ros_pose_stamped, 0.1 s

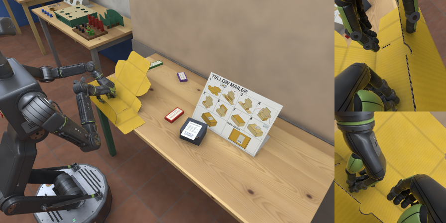R 433 -13 882, 19 0 -98, 98 6 19, 50, tips 15 17 124, 21 82 125, 4 83 125, -12 83 122, -28 86 109. L 489 66 817, 2 -1 -100, -24 97 -1, 0, tips 13 -45 124, 21 -51 126, 4 -52 124, -12 -51 122, -27 -53 110. Base. Camera -73 -1050 1808, 51 51 -69, 71 -71 0
right_pose: {position: {x: 0.4326, y: -0.0128, z: 0.8822}, orientation: {x: 0.683, y: 0.723, z: 0.068, w: 0.070}}
right_gripper: {position: 0.0499}
right_thumb: {thumb_x: 0.0151, thumb_y: 0.0175, thumb_z: 0.1239}
right_index: {index_x: 0.0208, index_y: 0.0823, index_z: 0.1255}
right_middle: {middle_x: 0.0038, middle_y: 0.0825, middle_z: 0.1252}
right_ring: {ring_x: -0.0125, ring_y: 0.0831, ring_z: 0.1216}
right_little: {little_x: -0.0277, little_y: 0.0856, little_z: 0.1090}
left_pose: {position: {x: 0.4890, y: 0.0663, z: 0.8174}, orientation: {x: -0.121, y: 0.993, z: -0.005, w: 0.012}}
left_gripper: {position: 0.0000}
left_thumb: {thumb_x: 0.0132, thumb_y: -0.0448, thumb_z: 0.1239}
left_index: {index_x: 0.0211, index_y: -0.0507, index_z: 0.1256}
left_middle: {middle_x: 0.0041, middle_y: -0.0522, middle_z: 0.1244}
left_ring: {ring_x: -0.0124, ring_y: -0.0509, ring_z: 0.1219}
left_little: {little_x: -0.0271, little_y: -0.0534, little_z: 0.1096}
base: {forward: 0.0000, left: 0.0000, turn_left: 0.000}

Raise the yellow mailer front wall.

right_pose: {position: {x: 0.4171, y: -0.0218, z: 0.8734}, orientation: {x: 0.688, y: 0.722, z: 0.046, w: 0.052}}
right_gripper: {position: 0.0570}
right_thumb: {thumb_x: 0.0151, thumb_y: 0.0105, thumb_z: 0.1249}
right_index: {index_x: 0.0208, index_y: 0.0863, index_z: 0.1255}
right_middle: {middle_x: 0.0038, middle_y: 0.0865, middle_z: 0.1252}
right_ring: {ring_x: -0.0125, ring_y: 0.0871, ring_z: 0.1216}
right_little: {little_x: -0.0267, little_y: 0.0856, little_z: 0.1100}
left_pose: {position: {x: 0.4865, y: 0.0688, z: 0.8075}, orientation: {x: -0.120, y: 0.993, z: 0.002, w: 0.010}}
left_thumb: {thumb_x: 0.0169, thumb_y: -0.0584, thumb_z: 0.1183}
left_index: {index_x: 0.0202, index_y: -0.0428, index_z: 0.1216}
left_middle: {middle_x: 0.0043, middle_y: -0.0499, middle_z: 0.1239}
left_ring: {ring_x: -0.0124, ring_y: -0.0517, ring_z: 0.1217}
left_little: {little_x: -0.0271, little_y: -0.0533, little_z: 0.1096}
base: {forward: -0.0001, left: 0.0001, turn_left: 0.000}
